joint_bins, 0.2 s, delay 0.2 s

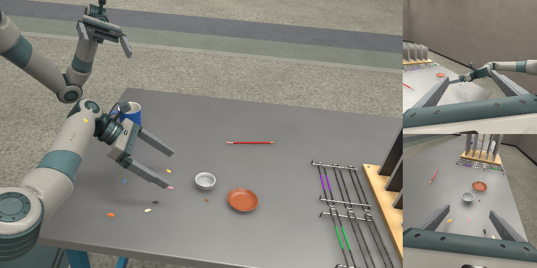R joints 67 29 -86 119 16 -92 -92, 677 -92 79, 80 -3 -60, -3 -100 0, 122. L joints 19 25 25 134 -77 86 2, 471 208 303, 37 -93 -9, -84 -37 38, 128. Torso joints 724. Camera 736 -791 703, 4 81 -58, 100 -1 6

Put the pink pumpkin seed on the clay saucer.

124 129 125 124 121 134 130 84 128 128 128 128 128 128 128 255 128
